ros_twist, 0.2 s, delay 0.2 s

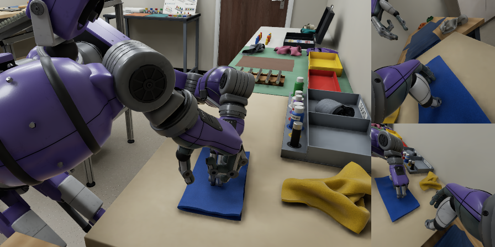R 525 -177 163, -10 14 -99, 82 57 0, 41, tips 15 19 124, 24 75 125, 6 75 125, -10 40 66. L 501 27 20, 0 -2 -100, -7 100 -2, 48, tips 15 -16 124, 23 -79 126, 7 -78 125, -10 -40 66. Base. Camera 629 -566 455, -30 84 -45, 94 34 0

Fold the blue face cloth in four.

right_twist: {linear: {x: 0.000, y: 0.000, z: 0.000}, angular: {x: 0.00, y: 0.00, z: 0.00}}
right_gripper: {position: 0.041}
right_thumb: {thumb_x: 0.000, thumb_y: 0.000, thumb_z: 0.000}
right_index: {index_x: 0.000, index_y: 0.000, index_z: 0.000}
right_middle: {middle_x: 0.000, middle_y: 0.000, middle_z: 0.000}
right_ring: {ring_x: 0.000, ring_y: 0.000, ring_z: 0.000}
left_twist: {linear: {x: 0.000, y: 0.000, z: 0.000}, angular: {x: 0.00, y: 0.00, z: 0.00}}
left_gripper: {position: 0.038}
left_thumb: {thumb_x: 0.000, thumb_y: -0.013, thumb_z: 0.000}
left_index: {index_x: 0.000, index_y: 0.013, index_z: 0.000}
left_middle: {middle_x: 0.000, middle_y: 0.013, middle_z: 0.000}
left_ring: {ring_x: 0.000, ring_y: 0.000, ring_z: 0.000}
cmd_vel: {linear: {x: 0.000, y: 0.000}, angular: {z: 0.00}}
